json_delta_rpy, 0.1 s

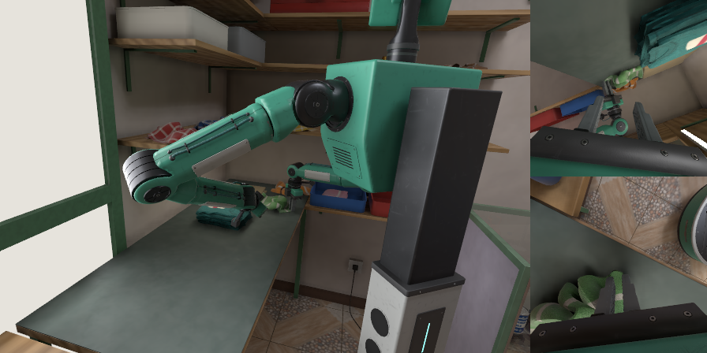R 676 -28 816, 8 -1 -100, -100 -2 -8, 12. L 437 237 946, 74 -48 -47, 67 54 50, 46. Base. Camera -593 587 1387, 90 -33 -28, -33 -94 5

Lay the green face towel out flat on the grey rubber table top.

{"right": {"position": {"x": 1.5, "y": -0.2, "z": -0.3}, "rotation": {"roll": 0.2, "pitch": -0.2, "yaw": 0.0}, "grip": 0.07}}
